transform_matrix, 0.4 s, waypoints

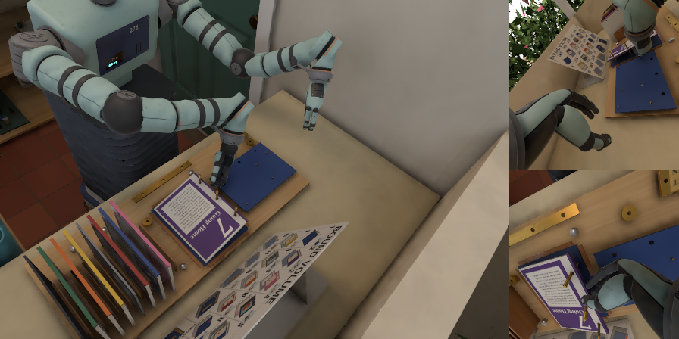R 559 -113 81, 26 -91 -32, 2 34 -94, 11, tips 13 27 105, 19 51 105, 3 51 106. L 660 177 167, 0 0 -100, -53 85 0, 39, tips 12 -14 104, 18 -65 105, 4 -65 106. Base. Camera 910 -554 858, -29 55 -78, 81 58 10
right matrix: -0.966 0.019 0.258 0.559 -0.237 0.337 -0.911 -0.113 -0.104 -0.941 -0.321 0.081; gripper: 0.011; thumb: 0.013 0.027 0.105; index: 0.019 0.051 0.105; middle: 0.003 0.051 0.106
left matrix: -0.850 -0.527 0.001 0.660 -0.527 0.850 0.000 0.177 -0.001 0.000 -1.000 0.167; gripper: 0.039; thumb: 0.012 -0.014 0.104; index: 0.018 -0.065 0.105; middle: 0.004 -0.065 0.106
base: 0.000 0.000 0.000

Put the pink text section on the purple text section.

right matrix: -0.957 0.059 0.283 0.556 -0.177 0.654 -0.735 -0.153 -0.228 -0.754 -0.616 0.169; gripper: 0.010; thumb: 0.013 0.028 0.105; index: 0.018 0.050 0.106; middle: 0.004 0.051 0.106
left matrix: -0.850 -0.527 0.001 0.660 -0.527 0.850 0.000 0.177 -0.001 -0.001 -1.000 0.167; thumb: 0.012 -0.013 0.104; index: 0.018 -0.066 0.105; middle: 0.004 -0.066 0.106
